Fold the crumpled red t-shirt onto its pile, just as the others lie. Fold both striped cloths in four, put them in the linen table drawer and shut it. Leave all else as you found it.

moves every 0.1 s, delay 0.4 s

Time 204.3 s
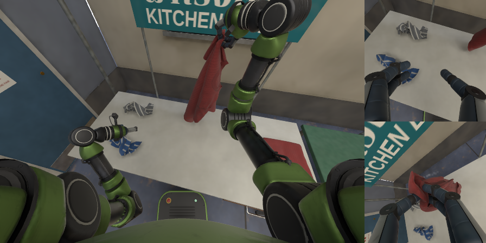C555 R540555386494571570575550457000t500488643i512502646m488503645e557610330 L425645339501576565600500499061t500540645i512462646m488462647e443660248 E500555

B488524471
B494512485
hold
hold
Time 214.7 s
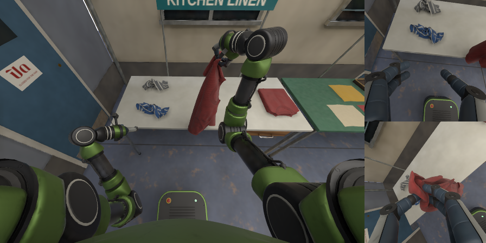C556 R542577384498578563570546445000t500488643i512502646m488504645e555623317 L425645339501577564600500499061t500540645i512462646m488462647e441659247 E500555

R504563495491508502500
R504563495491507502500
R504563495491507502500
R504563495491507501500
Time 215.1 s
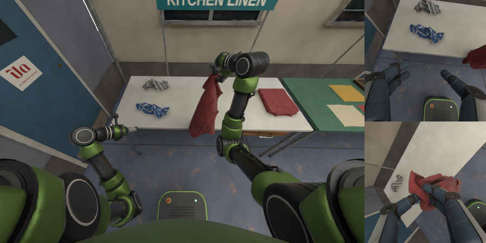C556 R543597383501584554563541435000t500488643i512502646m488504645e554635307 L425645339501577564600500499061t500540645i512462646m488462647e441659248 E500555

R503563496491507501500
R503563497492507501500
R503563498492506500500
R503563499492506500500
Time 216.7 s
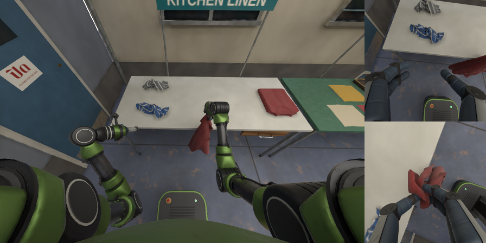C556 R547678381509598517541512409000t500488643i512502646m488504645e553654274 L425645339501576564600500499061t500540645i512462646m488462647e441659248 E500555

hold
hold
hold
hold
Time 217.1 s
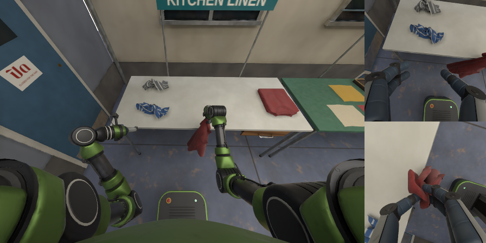C556 R547687381510599514538509408000t500488643i512502646m488504645e553655273 L425645339501576564600500499061t500540645i512462646m488462647e441659248 E500555

hold
hold
hold
R500502499e500503502 L500502498e500503500
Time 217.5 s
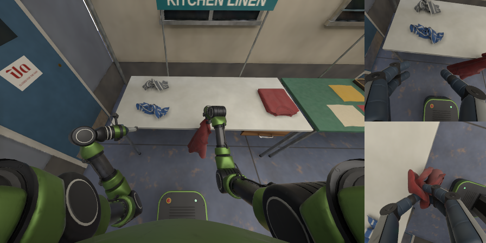C556 R547688381510599514538509408000t500488643i512502646m488504645e553655273 L425645339501576564600500499061t500540645i512462646m488462647e441659248 E500555

R500509499e500510502 L500510498e500510500
R500519499e500518502 L500519498e500519500
R500527499e500525501 L500528499e501525498
R500531499e500528501 L500532499e502528497
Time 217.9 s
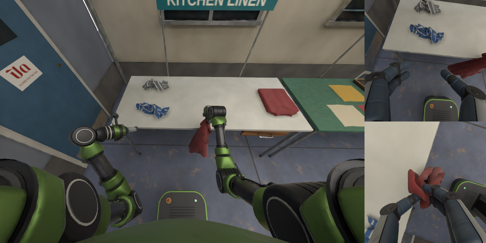C556 R547688381510599514538509408000t500488643i512502646m488504645e553655273 L425645339501576564600500499061t500540645i512462646m488462647e441659248 E500555

R500531499e500528501 L501532499e501529498
R500527498e500528502 L501527499e499529501
R500518498e500524503 L501518499e497525505
L500509499
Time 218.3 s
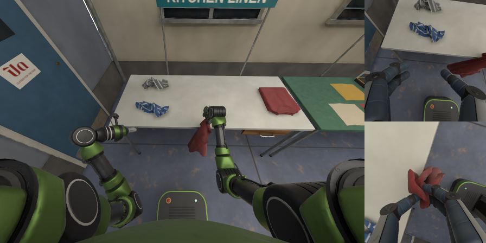C556 R547689381510599514538509408000t500488643i512502646m488504645e553654273 L425646339501576564600500499061t500540645i512462646m488462647e441658247 E500555

hold
hold
hold
hold
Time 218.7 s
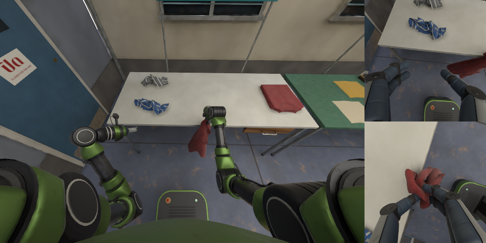C556 R547688381510599514538509408000t500488643i512502646m488504645e553654273 L425646339501576564600500499061t500540645i512462646m488462647e442659247 E500555

hold
B502500500
B507500500
B515500500
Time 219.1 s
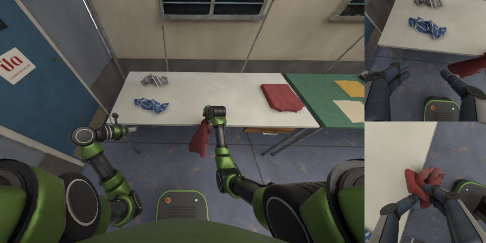C556 R547687381510599514538509408000t500488643i512502646m488504645e553655273 L425645339501576564600500499061t500540645i512462646m488462647e441659248 E500555

B524500500
R501501502499500500500 B531500500
B538500500
B544500500
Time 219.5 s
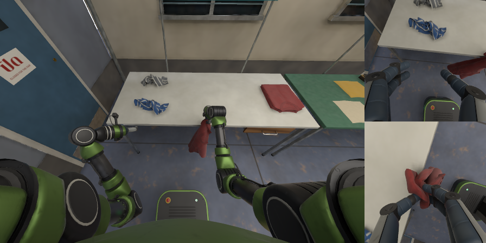C555 R547687382510599514538509408000t500488643i512502646m488504645e553655274 L425645339501576565600500499061t500540645i512462646m488462647e441660248 E500555

B550500500
B554500500
B557500499
R500499500 B559500499
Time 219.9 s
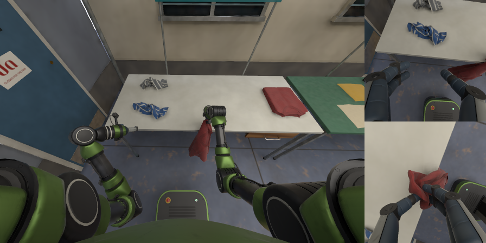C555 R547688381510599513538509408000t500488643i512502646m488504645e553655272 L425645339501576564600500499061t500540645i512462646m488462647e441659246 E500555

B560500500
B560500500
B559500500
B557500500
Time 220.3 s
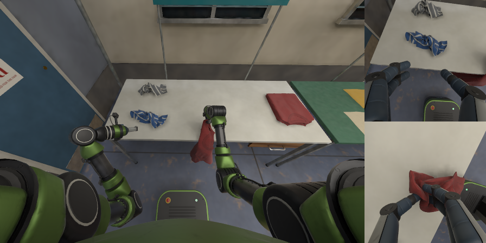C556 R547688381510599513538508408000t500488643i512502646m488504645e553654271 L425645339501576564600500499061t500540645i512462646m488462647e441659245 E500555

B553500500
B549500500
B543500500
B537500500
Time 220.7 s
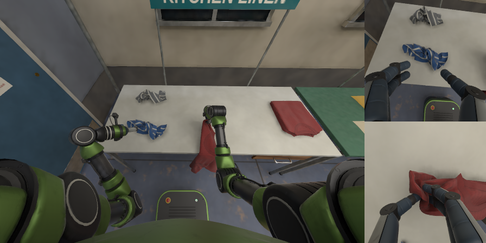C556 R547688381510599513538508408000t500488643i512502646m488504645e553654270 L425645339501577564600500499061t500540645i512462646m488462647e441659245 E500555

B530500500
B522500500
B514500500
B506500500
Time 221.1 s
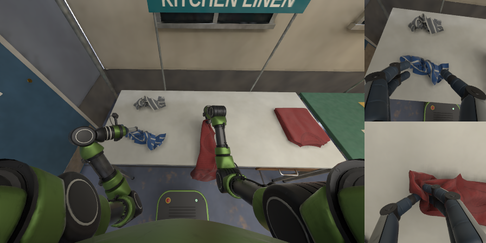C556 R547688380510599513538508408000t500488643i512502646m488504645e553654270 L425645338501577564600500499061t500540645i512462646m488462647e441659245 E500555

B502496500
B502488500
B504478500
B506469500
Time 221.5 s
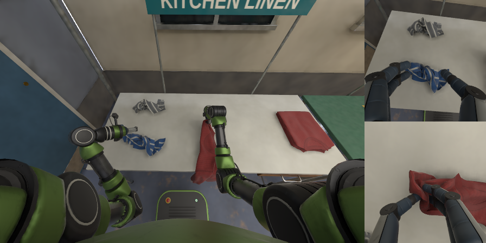C556 R547688380510599513538508408000t500488643i512502646m488504645e553655272 L425645338501577564600500499061t500540645i512462646m488462647e441659246 E500555

B508460499
B510452499
B511446500
B512441501
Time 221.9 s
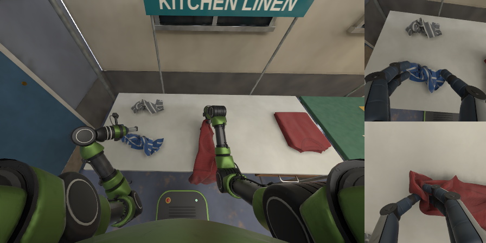C555 R548687381510599513538508408000t500488643i512502646m488504645e553655274 L426645339501576565600499499061t500540645i512462646m488462647e441659248 E500555

B513436500
B513433500
B513432500
B513431500
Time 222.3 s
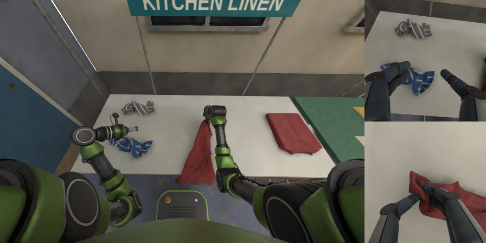C556 R548688381510599513538508408000t500488643i512502646m488504645e550654273 L425645339501576564600500499061t500540645i512462646m488462647e438659247 E500555

B514432500
B513435500
B512439500
B511444500
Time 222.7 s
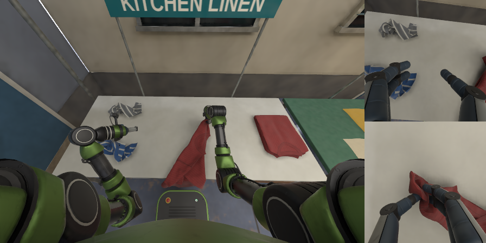C556 R547688381510599513538508408000t500488643i512502646m488504645e549654273 L425645339501576564600500499061t500540645i512462646m488462647e437659247 E500555

B510450500
B509457500
B507465500
R498499499 B505474500
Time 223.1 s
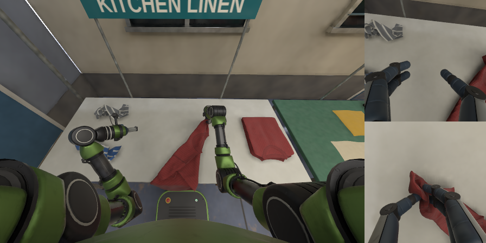C556 R547688381509599513538508408000t500488643i512502646m488504645e549654273 L425645339501577564600500499061t500540645i512462646m488462647e437659247 E500555

B503483499
hold
hold
hold
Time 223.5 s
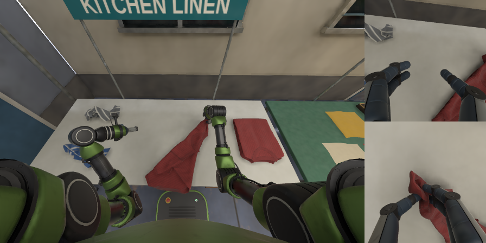C556 R547688381509599513538508408000t500488643i512502646m488504645e550654273 L424645338500577564600500499061t500540645i512462646m488462647e438659247 E500555

hold
hold
hold
hold
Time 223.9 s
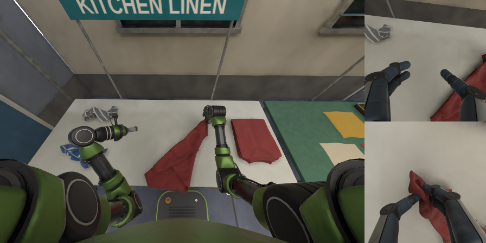C556 R547688381510599513538508408000t500488643i512502646m488504645e553655273 L425645339501576564600500499061t500540645i512462646m488462647e441659248 E500555

hold
hold
hold
hold
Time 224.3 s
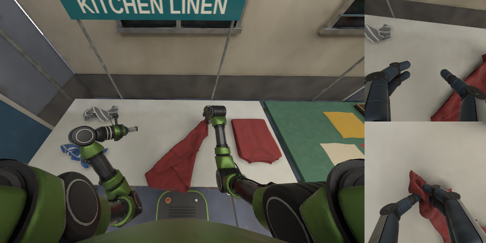C556 R547688381510599513538508408000t500488643i512502646m488504645e553654273 L425645339501576564600500499061t500540645i512462646m488462647e441659248 E500555

hold
hold
hold
R500499499500499500500 L502501500499498500500
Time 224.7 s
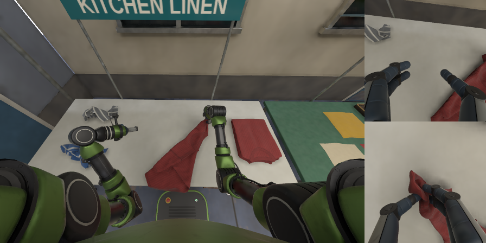C556 R547688381510599513538508408000t500488643i512502646m488504645e553655273 L425645339501576564600500499061t500540645i512462646m488462647e441659248 E500555

R501499500500498499500 L504503501499496499500
R501499500500496499500 L508506502497493499500
R502500500500494499500 L511508504496489498500
R502500501500492498500 L515511506494485498500
R502500501499491498500 L517514507493482497500
R502500501499490497500 L518516508492481497500
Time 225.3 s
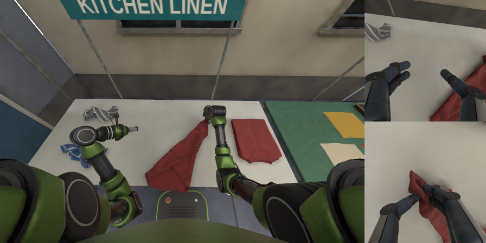C556 R547688381510599513539508408000t500488643i512502646m488504645e553654274 L426646339500577564600499501061t500540645i512462646m488462647e441659248 E500555

R502500501499490497500 L519516508492480496500
R502500502500490497500 L519516509492480496500
R503500502500489498500 L519516509492480496500
R502500501499489498500 L519516509492480497500
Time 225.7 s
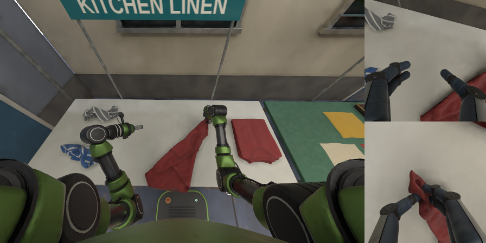C556 R548688382511599513547507412000t500488643i512502646m488503645e553654274 L430650341492581557598498518061t500540645i512462646m488462647e443660245 E500555

R502500501499489497500 L519516509492480497500
R502500501499489497500 L519517509492479497500
R502500501499490497500i500475485 L518516509492480496500
R502499501500490498500 L517515508493481497500
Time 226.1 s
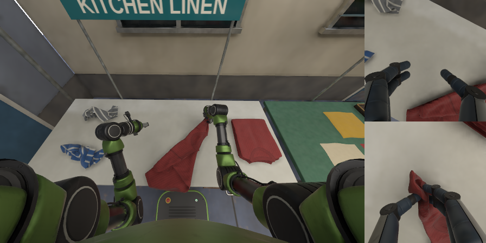C556 R548688382512598514557505418000t500488643i512503646m488503645e554654276 L435655344484587546592496539061t500540645i512462646m488462647e444660244 E500555

R502499501500492498500 L515513507494484497500
R502500501500493499500 L512510505495487498500
R501500500500495499500 L508507503497491498500
L505504502498495499500
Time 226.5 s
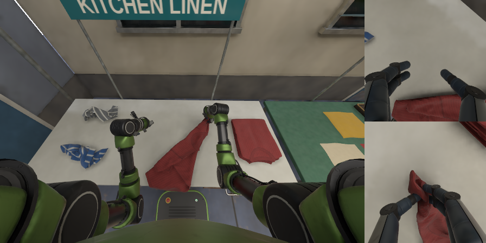C556 R549688383514598514566502425000t500488643i512503646m488503645e554653277 L441661347478592534581498559061t500540645i512462646m488462647e444660246 E500555

R500499499
L501500499
hold
hold
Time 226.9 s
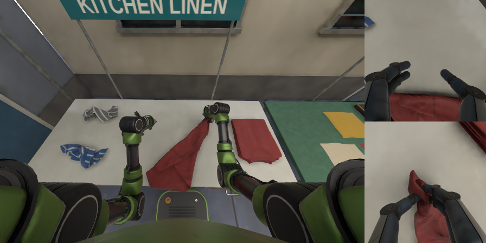C556 R549688383514598515572501430000t500488643i512503646m488503645e554653278 L444665348476594525572500569061t500540645i512462646m488462647e444659249 E500555

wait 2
R498499500 B499499500
R497499501 B498497500
R495499502 B498496500
R495499502 B498496499
R494500503 B497495499
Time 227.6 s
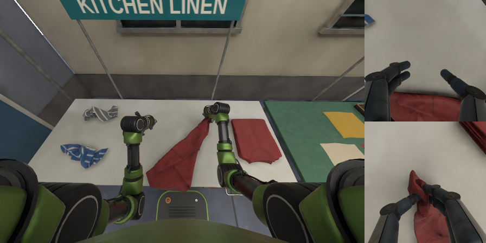C556 R549688383514598515572501431000t500488643i512503646m488503645e554653278 L445665349476594524571500570061t500540645i512462646m488462647e444659250 E500555

R492499504 B496494500
R490499505 B495493500
R489498506 B495492499
R488499507 B494491499
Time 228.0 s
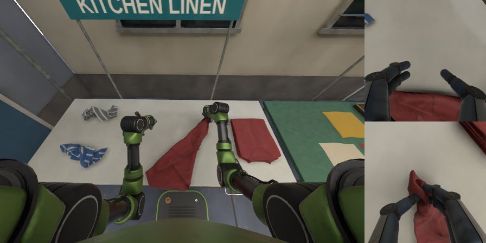C556 R548688384514598515572501431000t500488643i512503646m488503645e554652279 L445665349476594524571500570061t500540645i512462646m488462647e444659250 E500555

R487499507 B494490499
R486500508 B494490499
R484499508500499500500 B493489499
R483499509 B493488499
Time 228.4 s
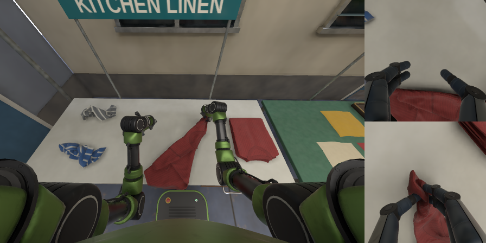C556 R545688386514598515572500431000t500488643i512503646m488503645e553652280 L445665348476594524571500570061t500540645i512462646m488462647e444659250 E500555

R482498509 B492488499
R482499510 B492488499
R481499511 B492487499
R480499510 B492486499
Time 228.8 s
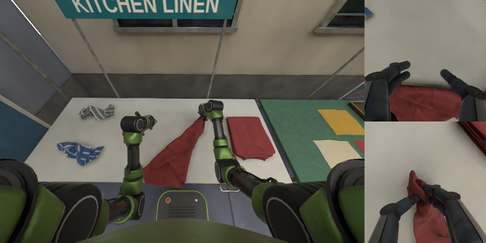C556 R541689388514598515572500431000t500488643i512503646m488503645e552651283 L445665348476594524571500570061t500540645i512462646m488462647e444659250 E500555

R480499511 B491486499
R479499511 B491486499
R479499511 B491485499
R479499512 B491485499
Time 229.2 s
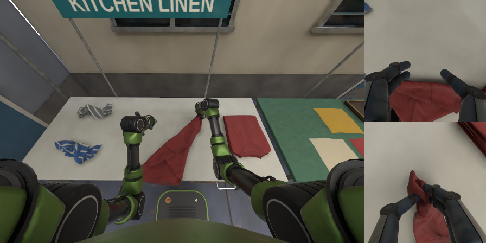C556 R535688392514598515573500431000t500488643i512503646m488503645e550649287 L445665349476594524571500570061t500540645i512462646m488462647e444659250 E500555

R479499512 B490485499
R479499512500499500500 B490486499
R478498511 B491486499
R477499511 B491485499
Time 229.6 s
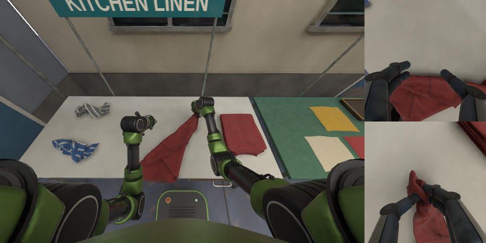C556 R529689396514598515573500431000t500488643i512503646m488503645e547646290 L445665348476594524571500570061t500540645i512462646m488462647e444659250 E500555

R478499512 B491485499
R479499511 B491486499
R480498511501499500500 B492486498
R480499510 B492486498
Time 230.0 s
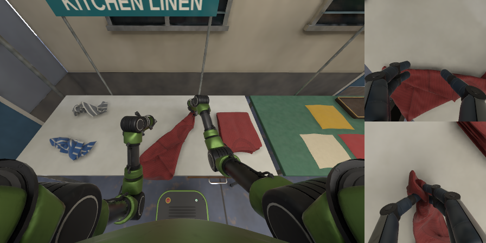C556 R522688400514598515573500432000t500488643i512503646m488503645e544643295 L445665349476594524571500570061t500540645i512462646m488462647e444659250 E500555

R480499511 B492487499
R481499510 B492488499
R481498509 B492488499
R483499509 B492488499
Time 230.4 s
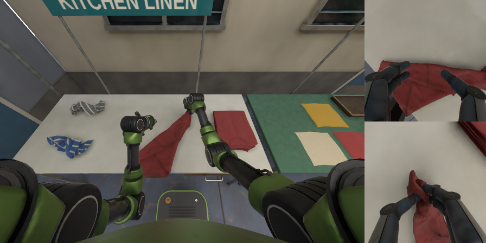C556 R515689403514598515573500432000t500488643i512503646m488503645e541640299 L445665348476594524571500570061t500540645i512462646m488462647e444659250 E500555

R484499508 B493489500
R485499508 B494490499
R486499507 B494491499
R487499507 B495491499
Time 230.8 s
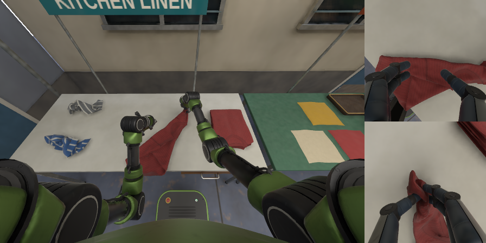C556 R509689407514598515574500432000t500488643i512503646m488503645e537636303 L445665348476594524571500570061t500540645i512462646m488462647e444659250 E500555

R488498505 B495492500
R489499505 B496493500
R490499504 B496494499
R492499503 B497495499
